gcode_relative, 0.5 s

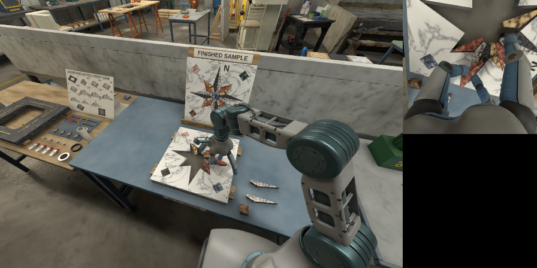R 426 237 82, -1 0 -100, 91 -41 -1, 12, tips 0 -16 157, 99 0 156, 0 15 157, -97 0 156. Base. Camera 16 187 692, 65 21 -73, 30 -95 0

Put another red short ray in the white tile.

G91 G1 X28.0 Y105.8 Z-4.9 A0.0 B0.1 C-25.1 S0.0
